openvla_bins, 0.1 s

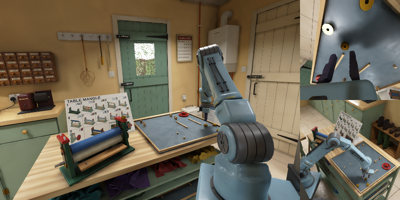R 388 134 978, 5 98 21, -44 22 -87, 33. Base. Camera 1291, -6 -98 -21

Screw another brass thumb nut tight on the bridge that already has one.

129 130 129 128 135 129 118 128 128 128
